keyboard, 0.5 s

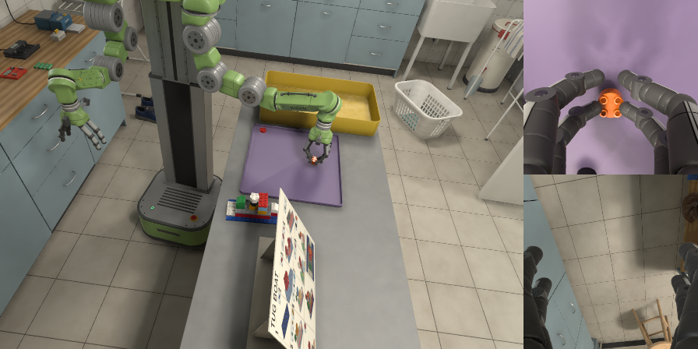R -609 937 1047, 0 100 0, 97 0 -24, 126, tips 18 -74 147, 18 74 147, -18 74 147, -18 -74 147. L 303 1003 1091, -6 98 -18, -95 0 33, 12, tips 18 14 147, 18 -14 146, -18 -16 147, -18 17 147. Base. Camera 1044, 6 71 70, 100 -8 0

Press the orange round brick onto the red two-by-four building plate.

L> a29 r39 s35 e9 middle 0 2 0 ring 0 -1 0
